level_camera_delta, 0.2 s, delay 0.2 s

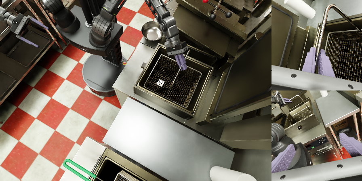R -552 744 595, 83 43 -35, -49 27 -83, 110. L 286 796 422, 42 58 -70, -56 77 30, 10. Camera 1919, 1 94 33, 100 -1 0

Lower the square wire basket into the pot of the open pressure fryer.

R500500500500500500500 L498575502501500500490
